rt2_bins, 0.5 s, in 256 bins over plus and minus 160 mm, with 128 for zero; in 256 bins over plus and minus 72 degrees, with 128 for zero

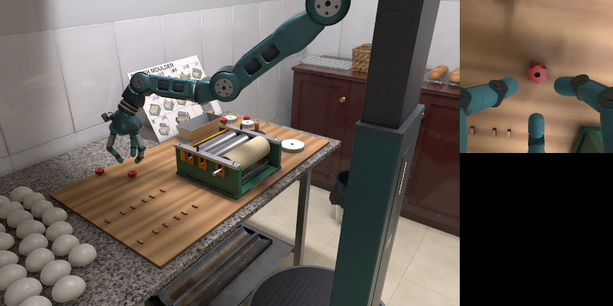R 592 272 92, -1 0 -100, -45 -89 0, 44, tips 0 -30 152, 26 15 152, -26 15 152. Base. Camera -318 969 644, 53 -72 -44, -81 -58 -1

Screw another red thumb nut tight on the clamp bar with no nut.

0 128 128 113 128 128 128 180 128 128 128 128 128 128 128 128 128 128 128 128
